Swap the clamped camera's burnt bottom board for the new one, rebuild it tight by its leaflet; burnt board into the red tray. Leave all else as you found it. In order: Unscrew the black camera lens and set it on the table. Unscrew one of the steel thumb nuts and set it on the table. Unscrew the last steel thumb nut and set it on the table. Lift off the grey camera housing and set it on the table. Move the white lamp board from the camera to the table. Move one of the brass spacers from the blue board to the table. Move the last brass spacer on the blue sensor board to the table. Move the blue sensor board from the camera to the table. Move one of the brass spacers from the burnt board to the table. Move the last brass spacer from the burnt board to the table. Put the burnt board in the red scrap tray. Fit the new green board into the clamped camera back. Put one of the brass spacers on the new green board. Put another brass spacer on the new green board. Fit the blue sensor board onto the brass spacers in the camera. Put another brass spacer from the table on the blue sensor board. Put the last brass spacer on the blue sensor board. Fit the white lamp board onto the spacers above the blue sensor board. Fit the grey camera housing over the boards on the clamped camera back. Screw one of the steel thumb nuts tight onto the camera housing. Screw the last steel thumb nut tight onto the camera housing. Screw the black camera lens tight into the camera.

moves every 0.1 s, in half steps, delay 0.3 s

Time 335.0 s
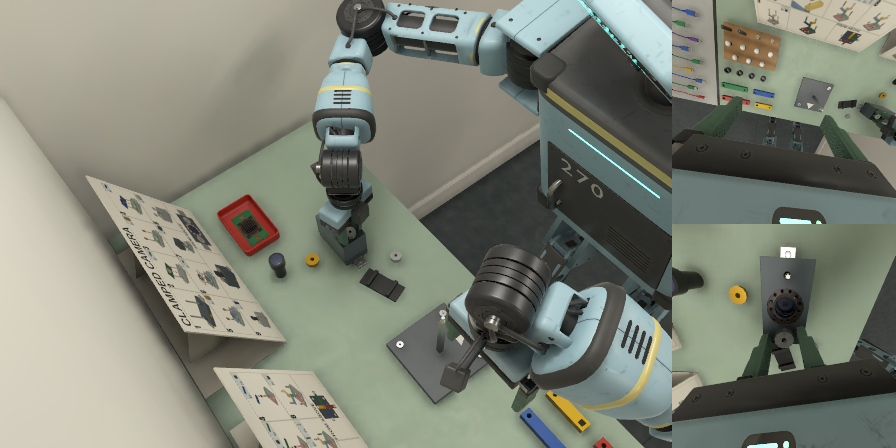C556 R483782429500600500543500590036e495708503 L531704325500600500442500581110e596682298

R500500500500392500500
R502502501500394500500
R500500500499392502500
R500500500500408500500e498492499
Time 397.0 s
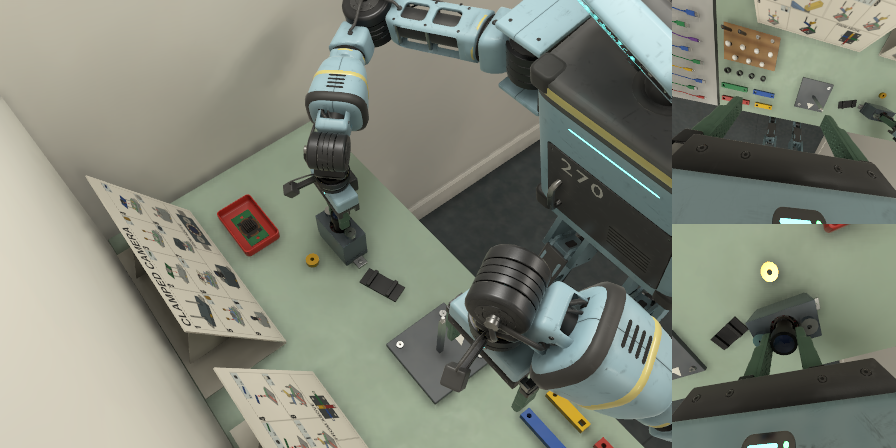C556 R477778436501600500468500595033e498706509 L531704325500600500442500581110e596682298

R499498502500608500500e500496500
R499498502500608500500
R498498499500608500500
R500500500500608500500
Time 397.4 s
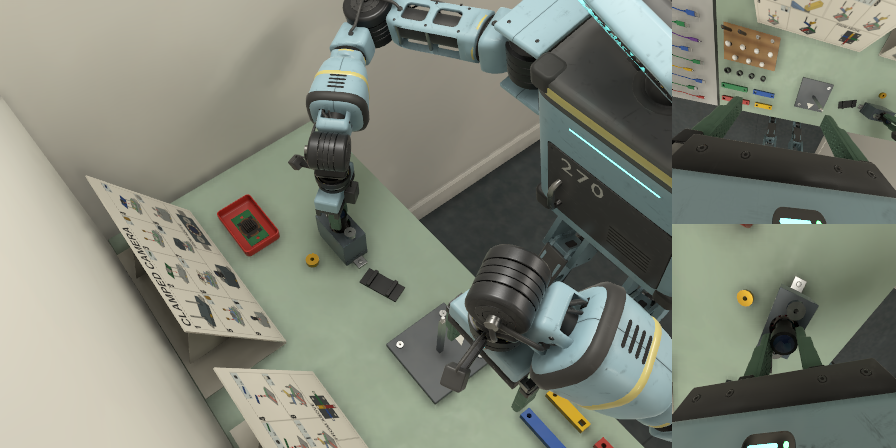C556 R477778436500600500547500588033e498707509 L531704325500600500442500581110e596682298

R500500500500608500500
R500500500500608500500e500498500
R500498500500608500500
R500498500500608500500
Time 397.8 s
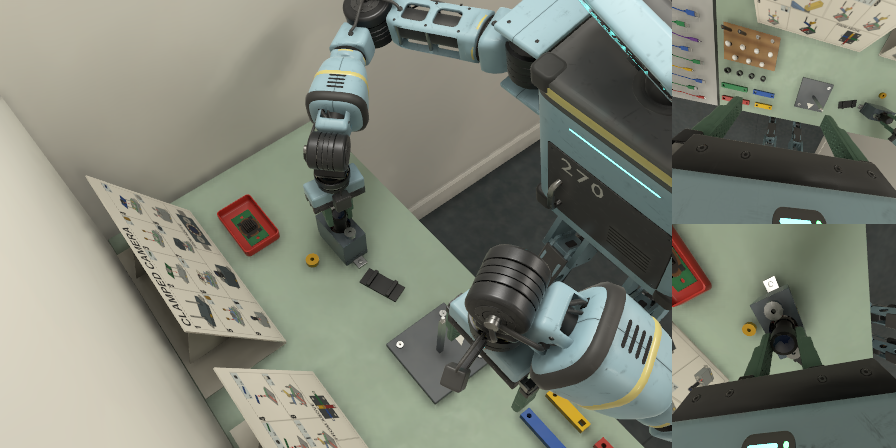C556 R477778436500600500599500515033e498708509 L531704325500600500442500581110e596682298

R502500501498608499500
R502500501498608499500
R500498500500606500500e499496502
R500498500501606498500
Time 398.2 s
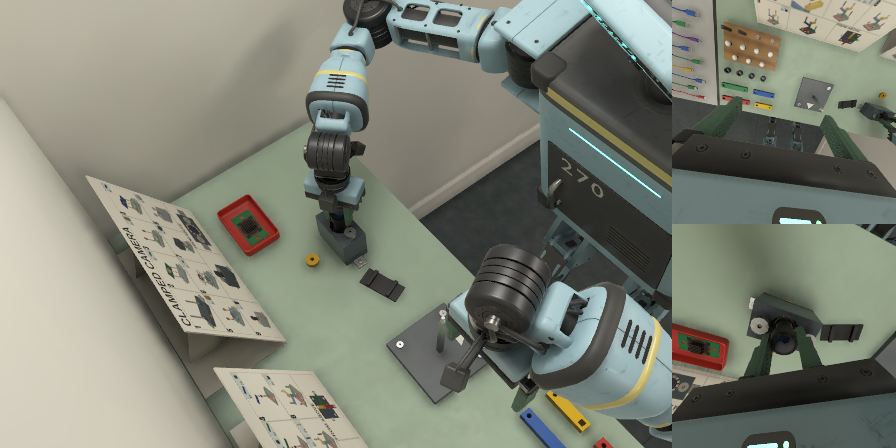C556 R477778437500600500584500445033e499708509 L531704325500600500442500581110e596682298

R501498498499608497500
R503498499498608499500
R503498499500608500500
R501498498500608500500
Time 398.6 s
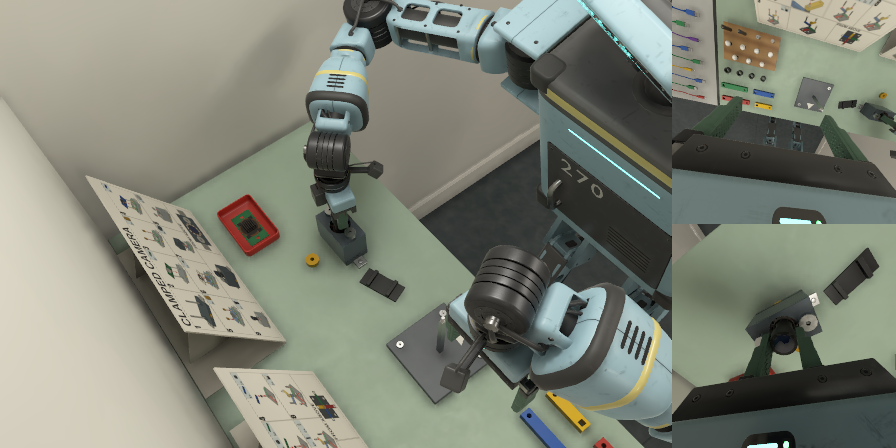C556 R477778437501600500518500402033e498708509 L531704325500600500442500581110e596682298

R501500498498608499500e500496500
R501500498498608499500
R500498500500608500500
R500500500500604500500
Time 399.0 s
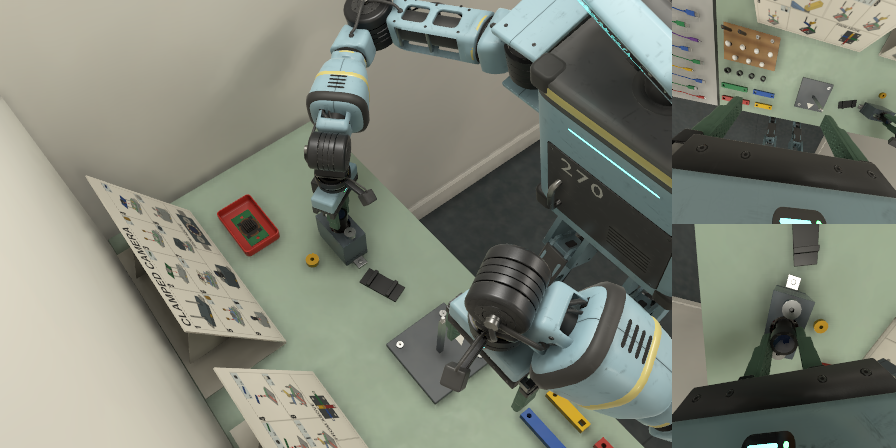C556 R477778436500600500432500427033e499709509 L531704325500600500442500581110e596682298

R500500500500578500500
R500498500499548502500
R498498499499524502500
hold
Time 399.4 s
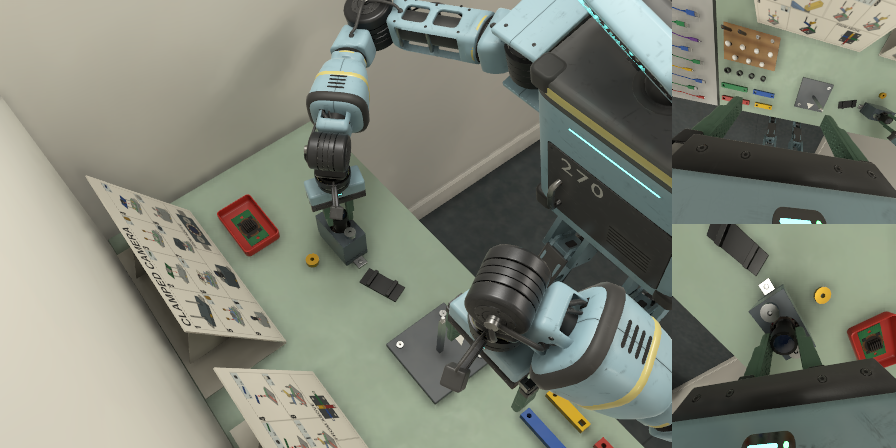C556 R477778436500600500401501485033e499709509 L531704325500600500442500581110e596682298

hold
hold
R501500498500500500513
hold
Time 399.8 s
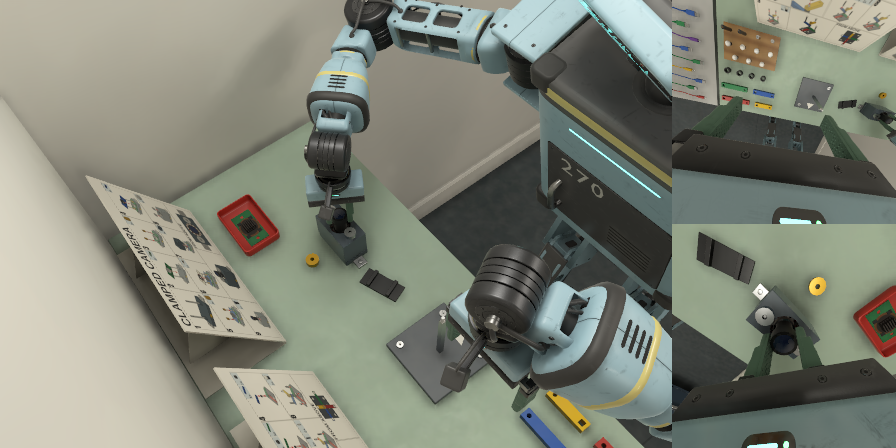C556 R477778436500600500400500492033e499710509 L531704325500600500442500581110e596682298

R500500500
hold
R499500502500486500500
R499500502500462500500
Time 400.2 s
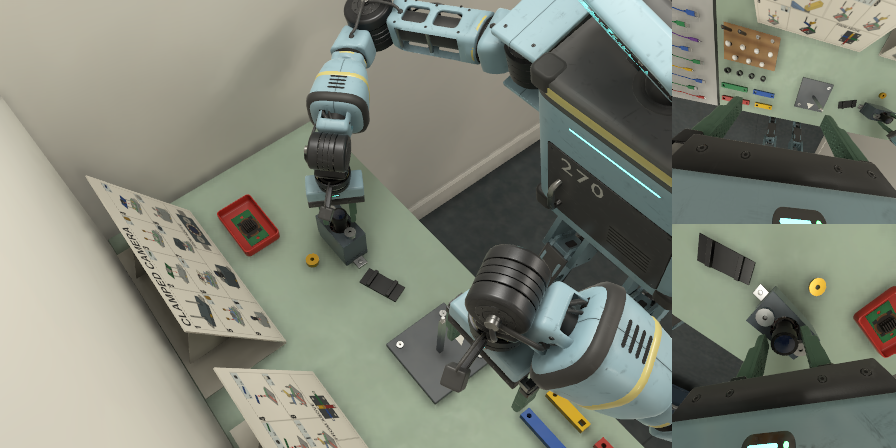C556 R477778436500600500400500492046e499710509 L531704325500600500442500581110e596682298

R500500500500434500500e499492502
R500500500500410500500
R500500500500398500500
R502502501500394500500
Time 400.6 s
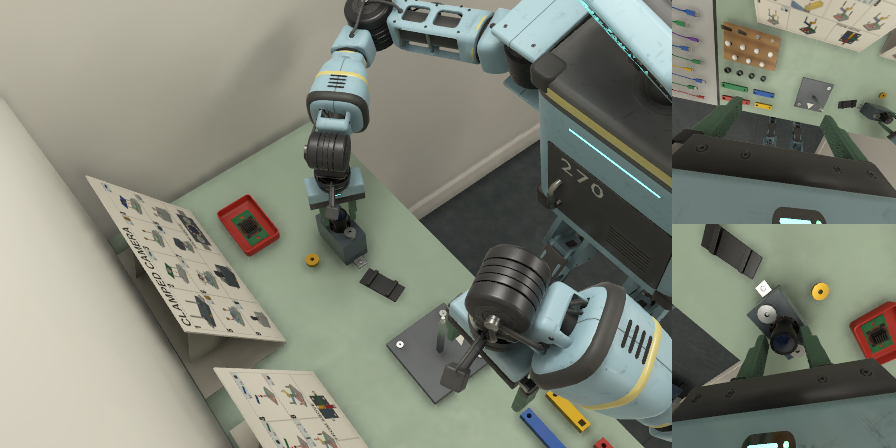C556 R477778436500600500411500455046e499709509 L531704325500600500442500581110e596682298

R500500500500394500500
R500500500500392500500e498494499
R500500500500392500500
R500500500500392500500
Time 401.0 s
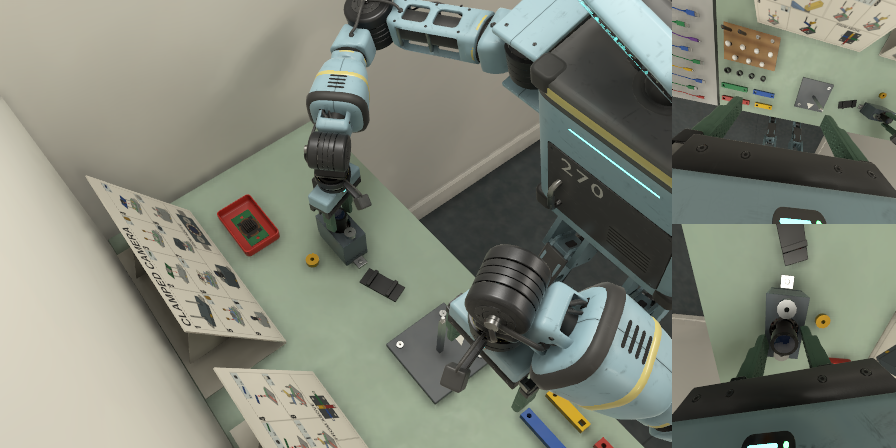C556 R477778436500600500461500408046e499709509 L531704325500600500442500581110e596682298

R500500500500392500500
R500500500500394500500
R500500500500392500500e499496497
R500500500499392502500
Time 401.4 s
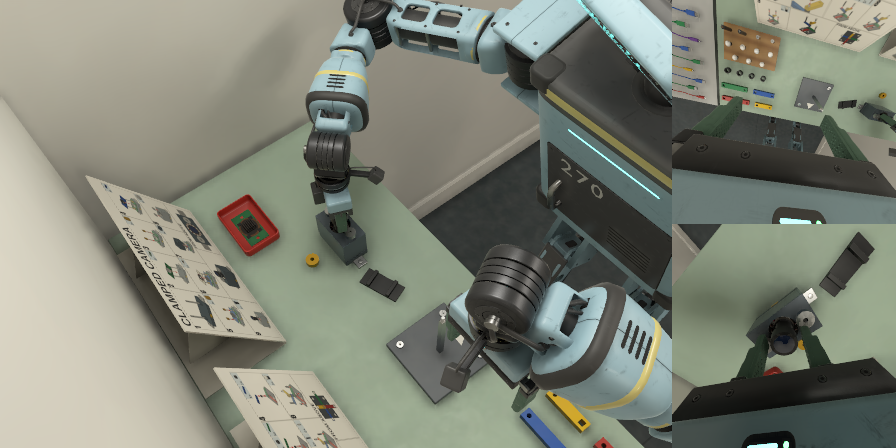C556 R477778436501600500541499409046e498708509 L531704325500600500442500581110e596682298

R500500500499392502500
R500500500502392501500
R500500500502392501500e497492497
R500500500500392500500
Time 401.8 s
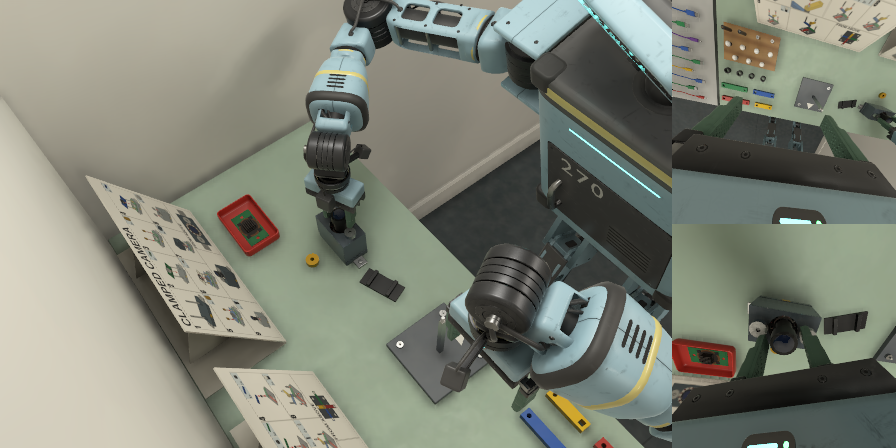C556 R477778436501600500598499478046e498708509 L531704325500600500442500581110e596682298

R500498500500392500500
R500500500500392500500
R500500500500392500500
R500500500500392500500
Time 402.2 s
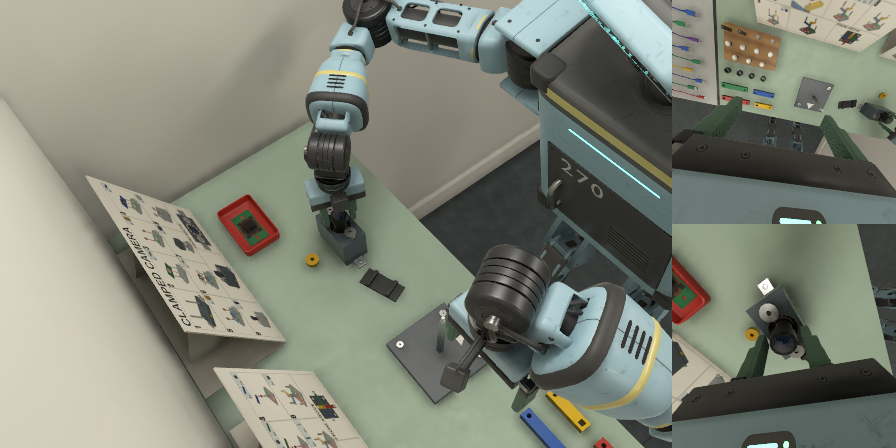C556 R477778436500600500588499548046e498707509 L531704325500600500442500581110e596682298

R500500500500394500500e498492499
R500500500500394500500
R500500500500392500500
R500500500500390500500
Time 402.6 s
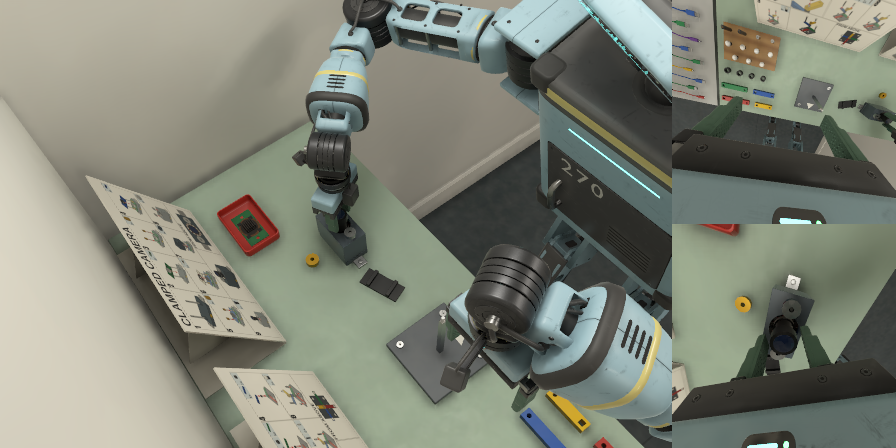C556 R477778436501600500524499597046e498707509 L531704325500600500442500581110e596682298

R500500500500394500500
R500500500500394500500
R500500500500410500500e500492500
R500500500500436500500
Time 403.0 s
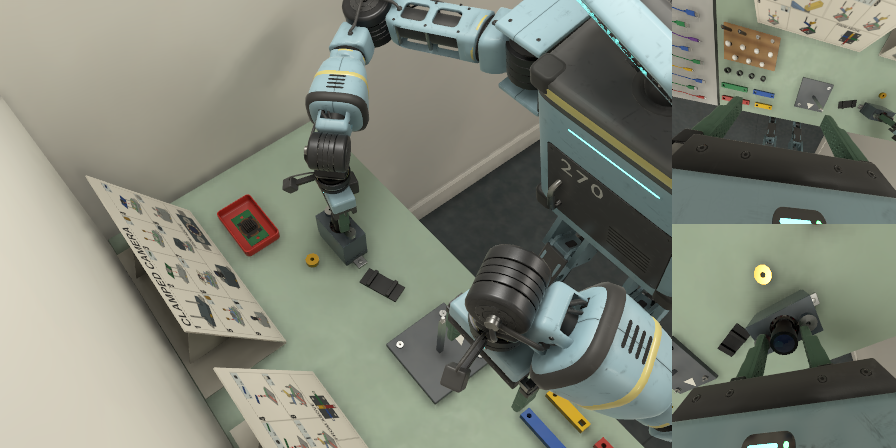C556 R477778436500600500445500584046e498707509 L531704325500600500442500581110e596682298

R498498499499464502475
hold
R500500500500498500500
hold
